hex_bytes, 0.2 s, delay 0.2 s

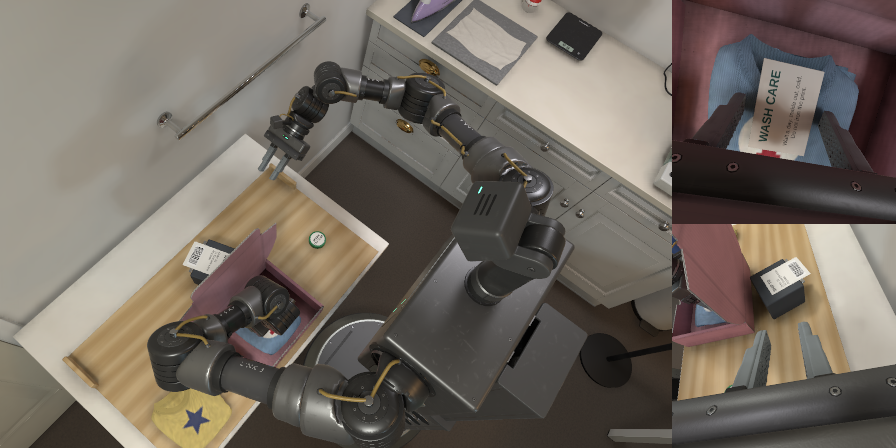R -61 1055 625, -49 61 -62, -78 0 62, 30. L -66 1268 287, -27 94 21, 62 0 78, 77. Base. Camera 2136, 10 91 41, 99 -11 0

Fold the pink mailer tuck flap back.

800800800800800800B9F8487F971A8008008004BF800800800
